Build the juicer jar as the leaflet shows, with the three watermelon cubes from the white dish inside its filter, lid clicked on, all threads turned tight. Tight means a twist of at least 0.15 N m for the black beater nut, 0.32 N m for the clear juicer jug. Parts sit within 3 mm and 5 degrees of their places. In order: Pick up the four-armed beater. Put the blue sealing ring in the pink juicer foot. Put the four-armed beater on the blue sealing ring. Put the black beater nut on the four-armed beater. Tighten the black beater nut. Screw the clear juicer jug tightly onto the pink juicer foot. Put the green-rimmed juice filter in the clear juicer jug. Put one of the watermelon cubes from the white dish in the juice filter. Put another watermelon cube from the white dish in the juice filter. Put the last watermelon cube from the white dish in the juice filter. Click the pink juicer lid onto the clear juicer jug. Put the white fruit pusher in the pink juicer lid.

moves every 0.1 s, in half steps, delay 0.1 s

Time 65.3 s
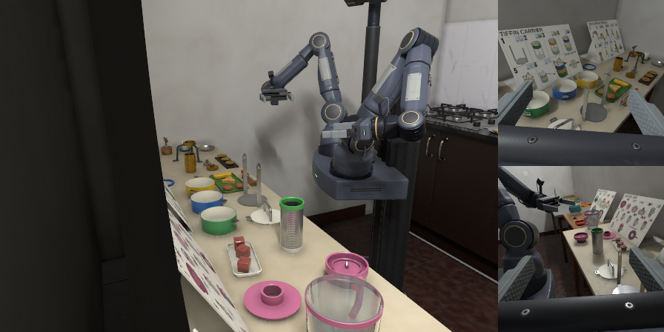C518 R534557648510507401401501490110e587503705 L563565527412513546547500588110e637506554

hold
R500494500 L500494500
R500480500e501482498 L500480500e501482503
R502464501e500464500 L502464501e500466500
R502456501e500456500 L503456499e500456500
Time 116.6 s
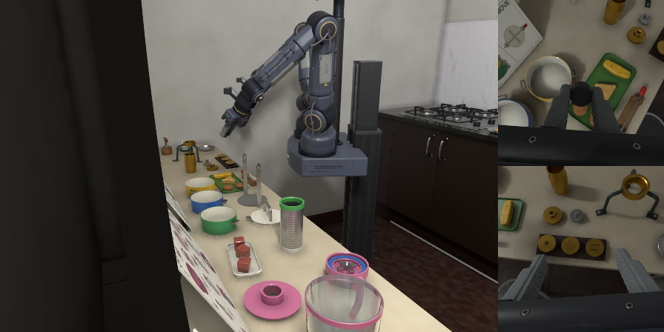C518 R485586711446577465445500584080e575489731 L481585592449577539560500580024e569489576

B478563522
B478564523
B477567524
B476569524
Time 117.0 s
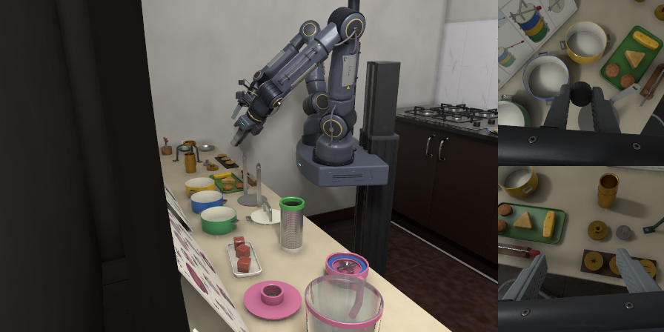C518 R489586680449577461440500580080e578489701 L493585561447577535555500583024e583489546

B476570524
B476570525
B476571525
B477569524
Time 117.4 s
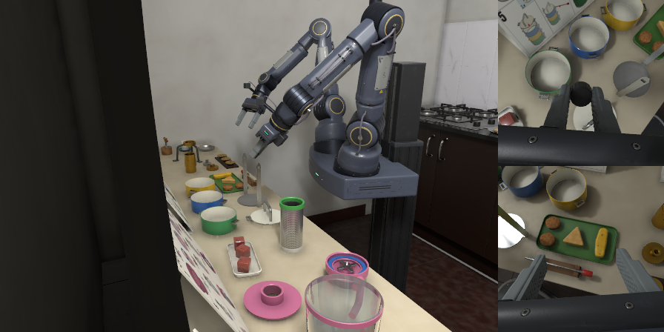C518 R497586641452577458434500575080e584489669 L510585522444577531549500587024e601489515

B476570524
B476569524
B477568524
B478566523
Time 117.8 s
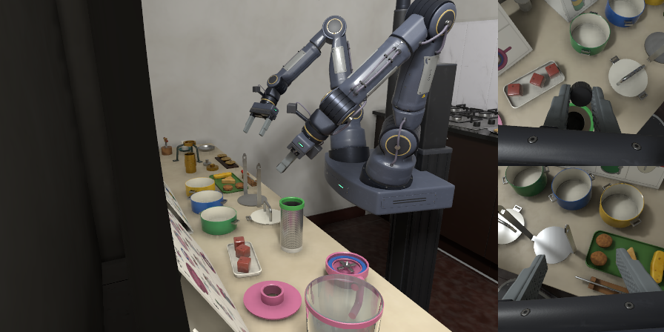C518 R509586600455577454428500570080e592489639 L531585483442577527542500591024e620489486

B479564522
B480560521
B481556520
B481554519
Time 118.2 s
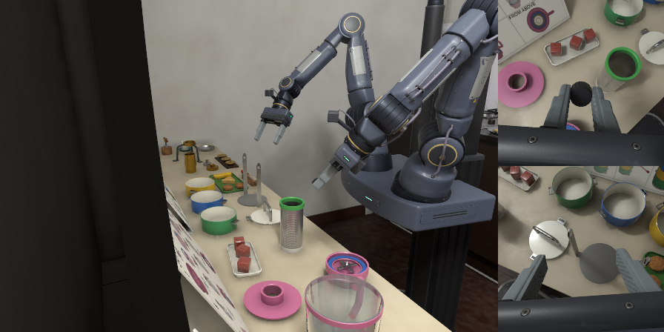C518 R519586572458577452425500566080e601489612 L547585456441577524537500593024e639489462

B483551518
B484548517
B486542515
B487538513
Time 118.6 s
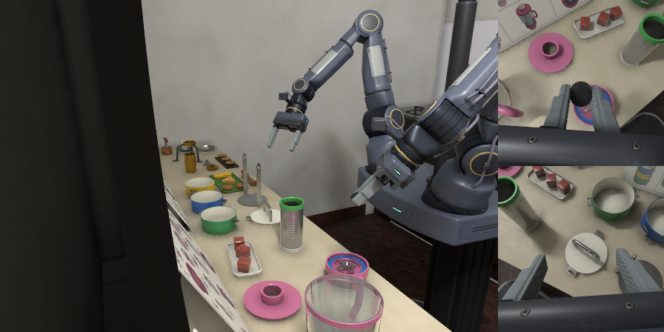C518 R531586545461577449421500561080e610489592 L565585431439577520531500595024e655489444

B489534512
B490529510
B492523508
B494518506
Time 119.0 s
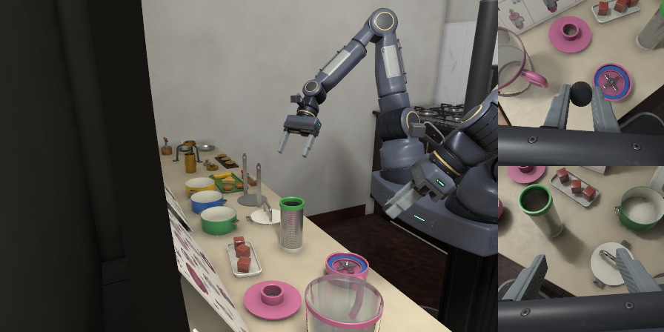C518 R538586532462577448419500559080e616489579 L575585419439577518529500596024e665489433

B496514505
B498508503
hold
hold
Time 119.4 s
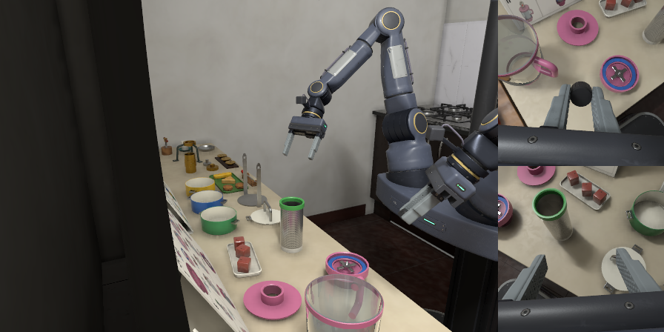C518 R539586528462577448419500558080e617489576 L578585416439577518528500596024e668489429

hold
hold
hold
R505504494498498501530 L499504506500498497500
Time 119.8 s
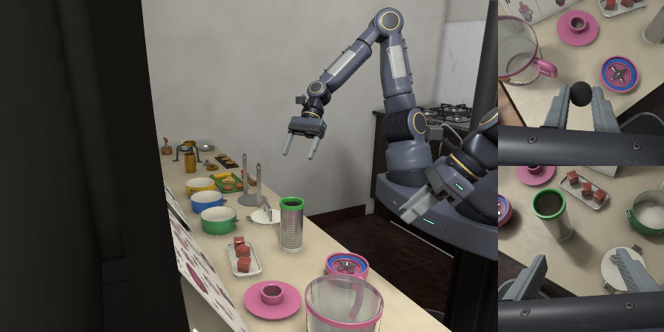C518 R539586529462577448419500558080e617489576 L577585416439577518528500596024e668489429

R511512484494498502500 L496512511501498494500
R518526471491496504500 L491524522499496488500
R526536458488494507500 L487534530500492483500
R531542452485492506500 L484540535500490480500
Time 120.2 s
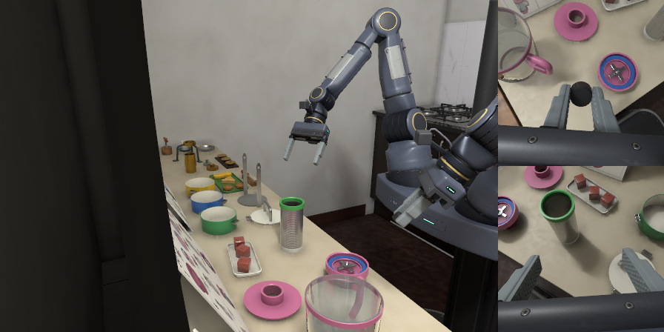C518 R543593521462571441417502555110e612489573 L575591421446583515523497597024e661488432

R535546446483492508500e435514484 L483546538500490477500
R535548441480492510500e420522477 L480550540499488476500
R539552436478492511500 L478554544500488473500
R538552434478492511500 L478556547500486473500
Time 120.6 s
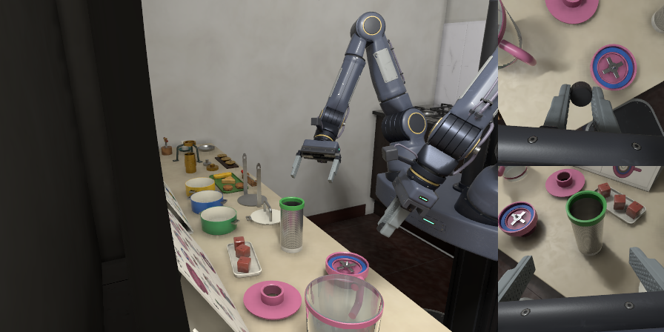C518 R550603509462561430414504550110e595494567 L571601429460591511515494599024e642488442

R533548435481492512500 L479556546498486474500
R532548433481492512500 L479558548497486472500
R533548430481492512500 L479558548497484472500
R530548430480492510500 L479556546497486472500
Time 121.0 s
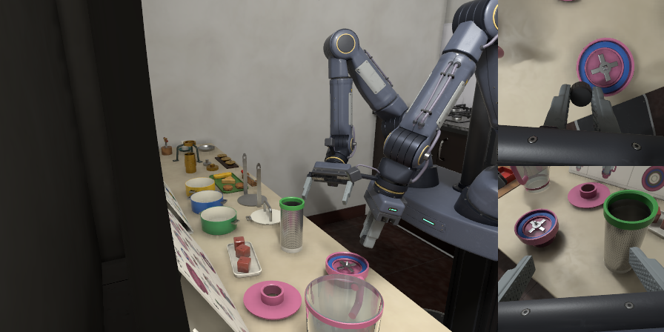C518 R556613495462547421411503545110e571509553 L566614439479598506503495600024e622496460

R530548427478492511500 L479556546495486474500
R527546430478492511500 L483550540496486478500
R526546428478492511500 L488540531496490481500
R523546425478492511500 L491528522498494487500
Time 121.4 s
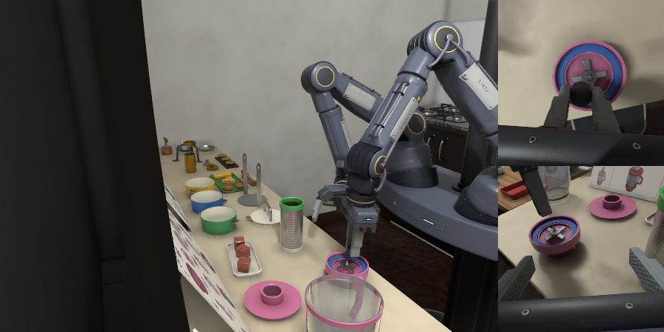C518 R562624479464531412408502539110e555533539 L562625448496600501492499600024e609508475

R522546426480492510500 L496518511498496491500
R517538430483494508500 L501508504
R509528436486496508500 L501502502500498500500
R501518442490496507500
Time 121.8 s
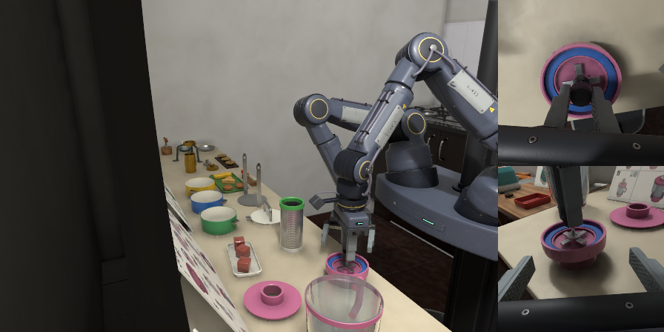C518 R565633464466517407406501535110e551553528 L561627449500600500490500599024e606511478

R493510448495498504500
R489504453
R489500456
R490498463500500500500e509492478
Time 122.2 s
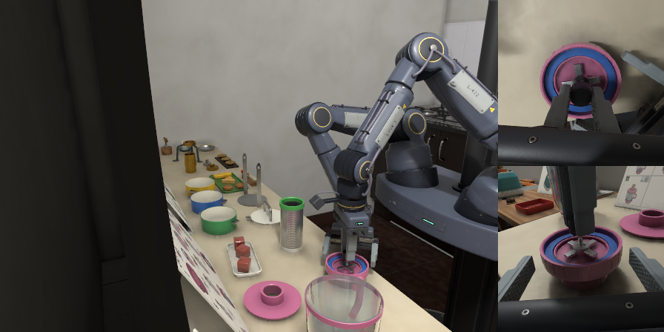C518 R562634452467514407406500534110e552556523 L561627449500600500490500599024e606511478

R491498472
R494498482
R499498488
R501498494
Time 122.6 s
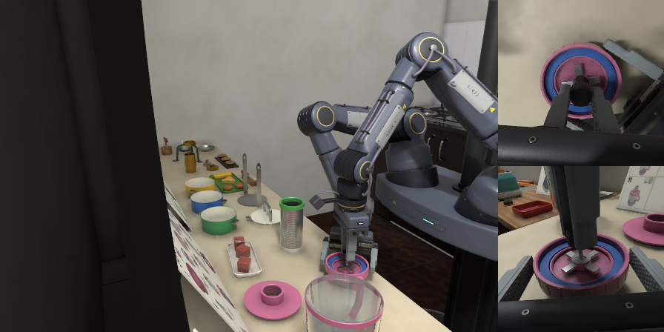C518 R561634448467514407406500534110e553555521 L561627449500600500490500599024e606511478

hold
hold
R501500502500500500485
hold
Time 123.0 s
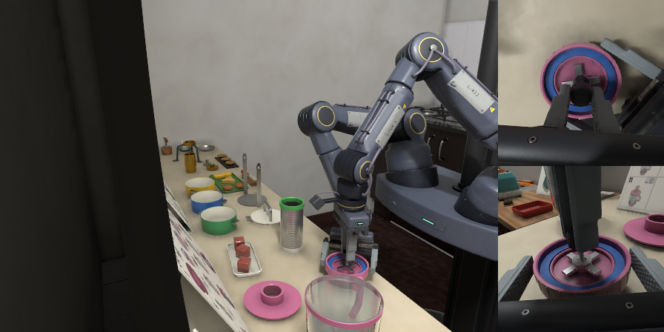C518 R561634448467514407406500534110e553555521 L561627449500600500490500599024e606511478

hold
hold
hold
hold
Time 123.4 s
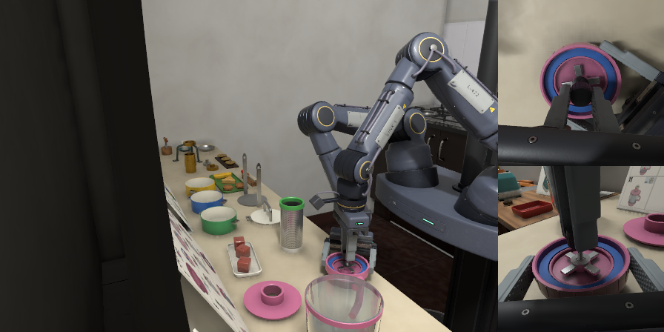C518 R560634448467514407406500534103e553555521 L561627449500600500490500599024e606511478

hold
hold
L503500500
L503504500
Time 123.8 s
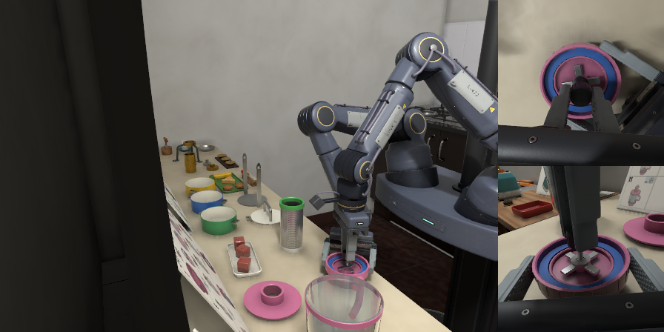C518 R560634448467514407406500534103e553555521 L561627449500600500490500599024e606511478

L503510500
L503514500
L502516499
L502516499
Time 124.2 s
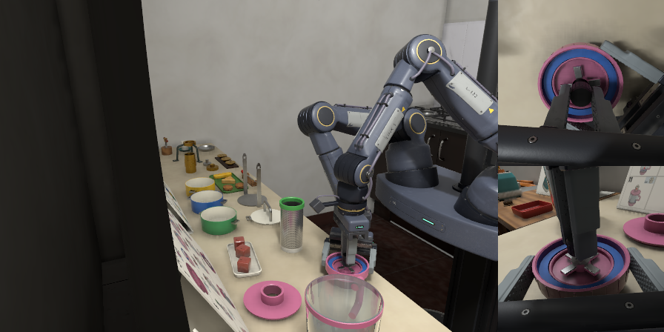C518 R560634448467514407406500534103e553555521 L561631449500600500490500599024e604513478

L503512500
L503506500500504500500
L503504500500524500500
L503504500500546500500
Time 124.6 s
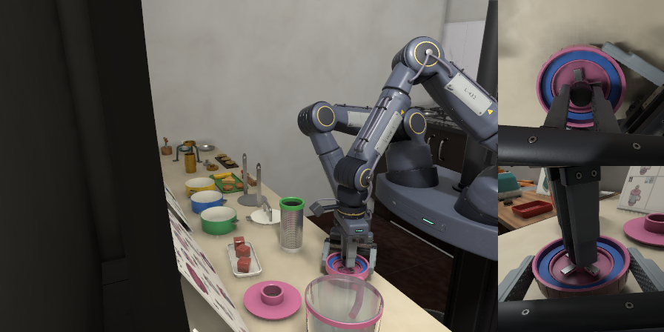C518 R560634448467514407406500534103e553555521 L561632449500600500497500600024e604513476

L503504500500572500500
L503504500500594500500
L503504500500602500500
L503504500500602500500
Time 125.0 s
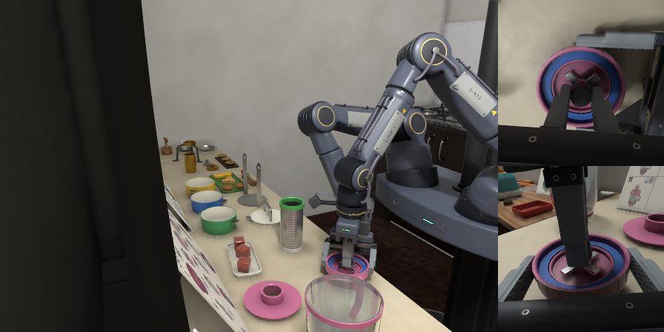C518 R560634448467514407406500534103e553555521 L561632449500600500565500576024e604510469

L503504500500604500500
L504504502500604500500
L504504502502606499500
L504504502500606497500
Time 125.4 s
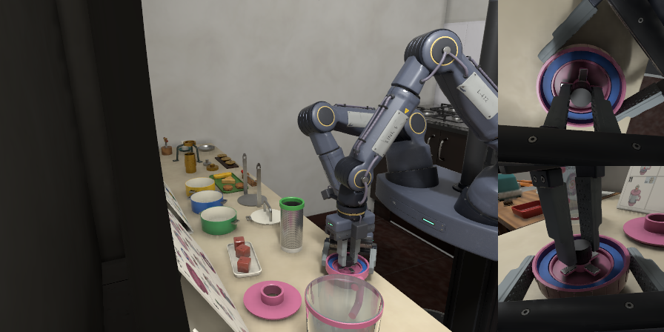C518 R561634448467514407406500534103e553555521 L561632449500600500598500520024e605508459

L504504502499606498500
L504504502500604500500
L504504502502604499500
L504504502502606499500
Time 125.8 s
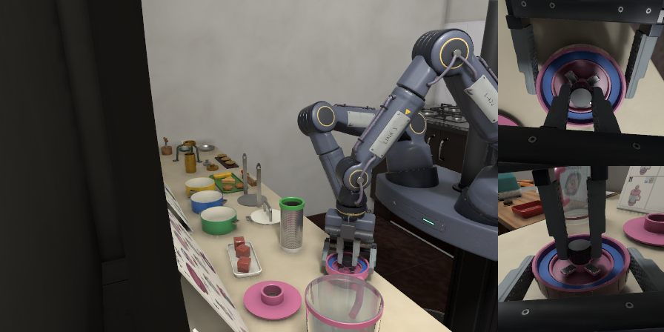C518 R561634448467514407406500534103e553555521 L561632449500600499584500446024e605508450

L504504502502606499500
L504504502500606497500
L506504501499604498500
L506504501500602500500
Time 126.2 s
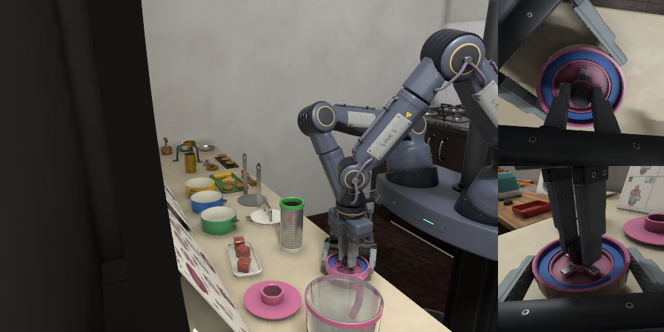C518 R561634448467514407406500534103e553555521 L561632449500600500512500401024e606509441

L506504501502604499500
L506504501500604497500
L506504501499606498500
L504504499500604500500
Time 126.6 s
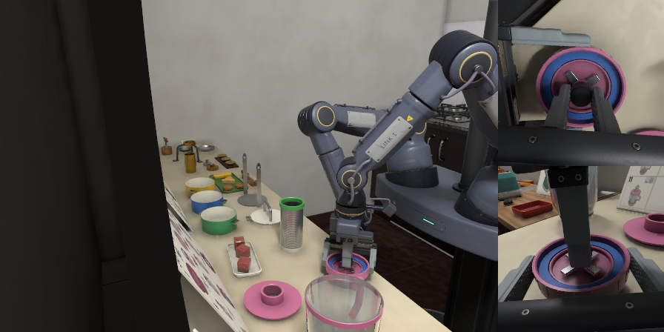C518 R561634448467514407406500534103e553555521 L561632449500600500439500421024e606511433

L504504499500604500500
L504504499500604500500
L504504499499604498500
L504504499499604498500
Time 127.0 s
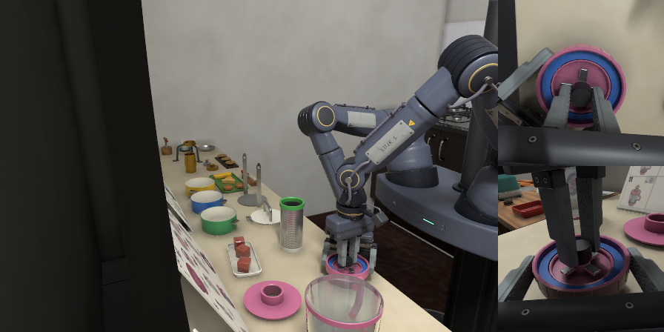C518 R561634448467514407406500534103e553555521 L561632449500600500403500477023e607515425

L504504499500602500500
L504504499500604500500
L503504498499604498500
L502504499499606498500
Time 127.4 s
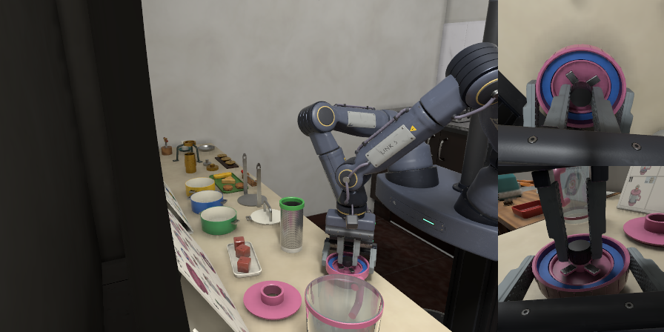C518 R561634448467514407406500534103e553555521 L561632449500600500419500559023e607518418

L502504499500606500500
L502504499500604500500
L503504500500602500500
L503504500499602498500
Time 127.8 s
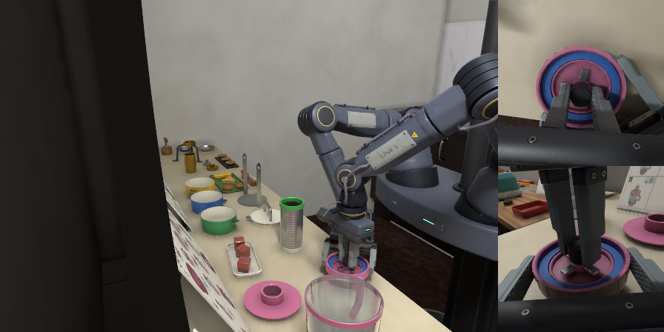C518 R561634448467514407406500534103e553555521 L561632449500600500483500599023e608523412

L503504500499584498500
L503504500500562500500
L503504500500534500500
hold
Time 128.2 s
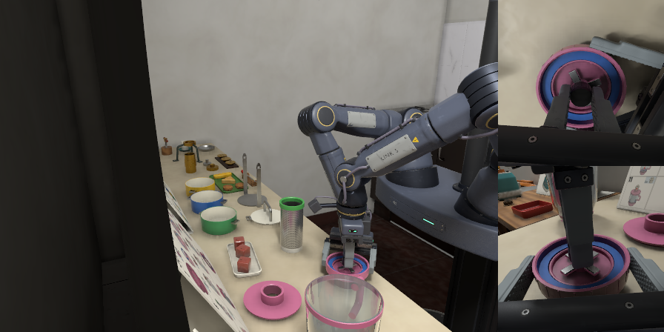C518 R561634448467514407406500534103e553555521 L561632449500600500520501598024e608526409

hold
L503504500502500499510
hold
hold
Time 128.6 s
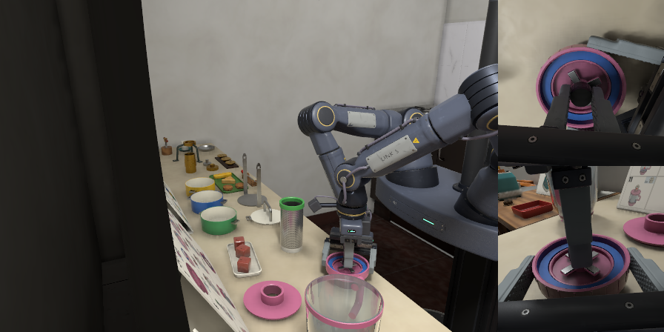C518 R561634448467514407406500534103e553555521 L561633449500600500521500598034e608526409

hold
L500498500498498501500
L501498502498478501500
L501498502500454500500
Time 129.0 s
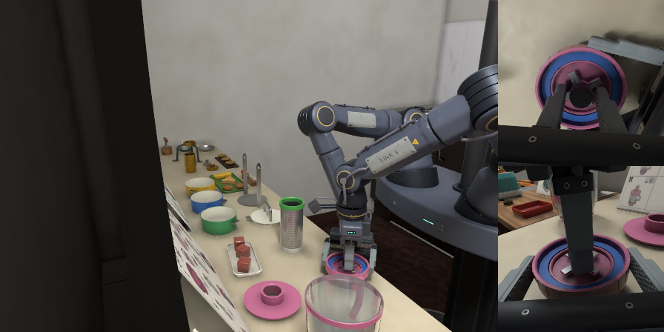C518 R561634448467514407406500534103e553555521 L561633449500600500509500600034e608526409

L501498502500428500500e497492510
L501498502500408500500
L501498502500400500500
L503498500500396500500
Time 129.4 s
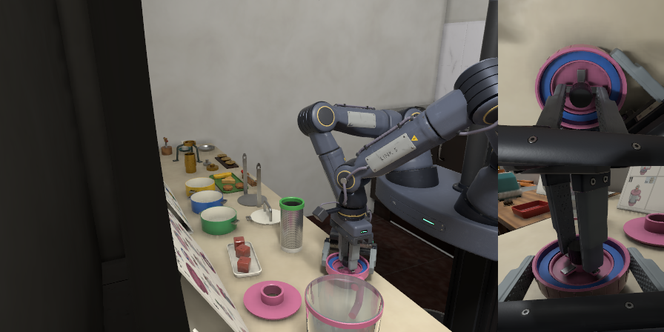C518 R561634448467514407406500534103e553555521 L561633449500600500453500588034e608522413

L503498500500396500500
L500498500500398500500
L500498500497398500500
L501498502497398500500
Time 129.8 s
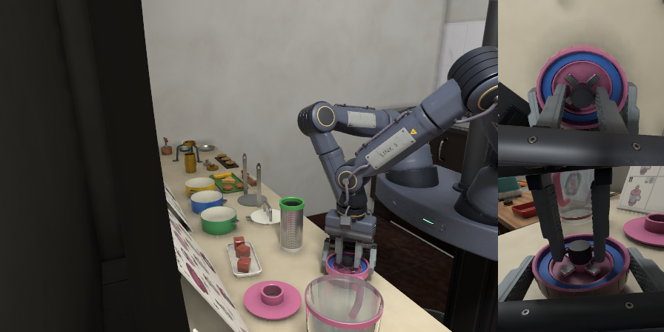C518 R561634448467514407406500534103e553555521 L561633449501600500402501521034e607518419

L501498502500396500500
L501498502501396502500
L501498502500398500500
L503500500499398498500
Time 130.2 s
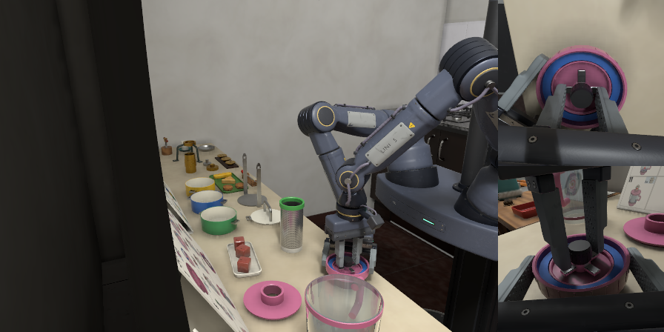C518 R561634448467514407406500534103e553555521 L561633449500600500416500446034e606514426

L503500500500396500500
L501498502498400501500
L501498502498400501500
L501498502500396500500
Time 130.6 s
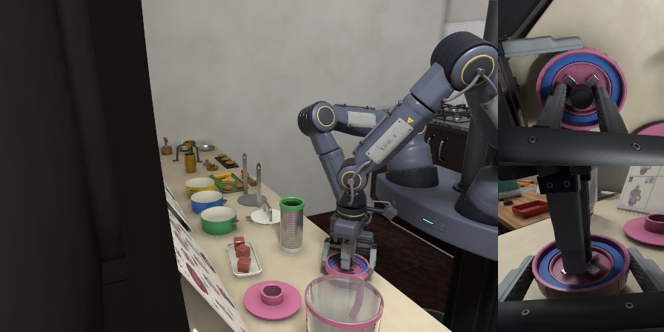C518 R561634448467514407406500534103e553555521 L561633449500600500478500403034e606511435

L503498500500396500500
L503498500500398500500
L501500502500398500500
L500500500500398500500
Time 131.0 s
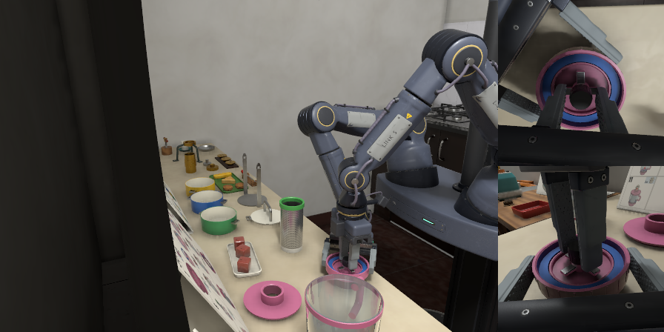C518 R561634448467514407406500534103e553555521 L561633449500600500543500410034e605509443

L500498500500396500500
L503498500500396500500
L503498500498396501500
L503498500498398501500
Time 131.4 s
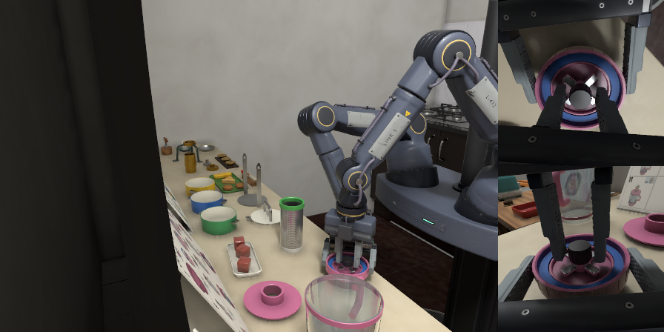C518 R561634448467514407406500534103e553555521 L561632449500600500597500475034e605508452

L501498502500398500500
L501500502500398500500
L501500502500398500500
L503498500500398500500
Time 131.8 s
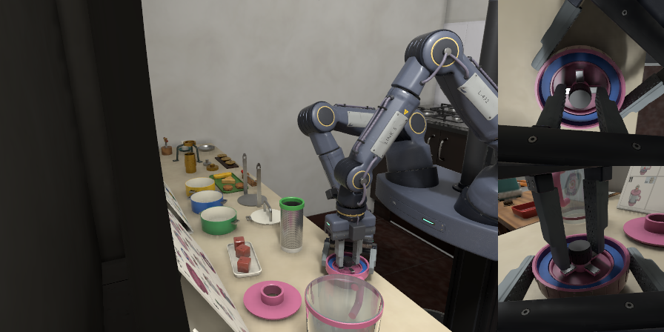C518 R560634448467514407406500534103e553555521 L561633449501600500586499550034e604509462

L502498499498398501500
L503500500498398501500e497512540
L501498502500398500500
L502498499500400500466
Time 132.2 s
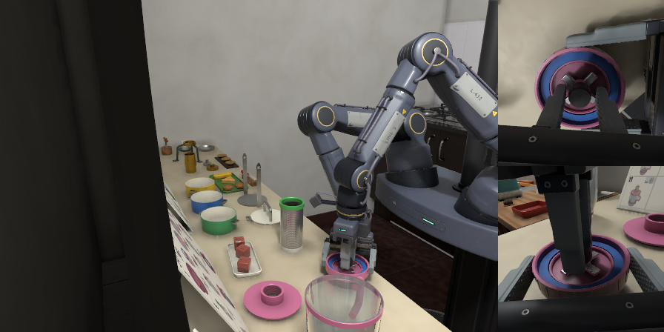C518 R560634448467514407406500534103e553555521 L561632449500600500536500593034e604511471

L500498500500420500500
L503500500500440500500
L503500500500468500500
L503500500
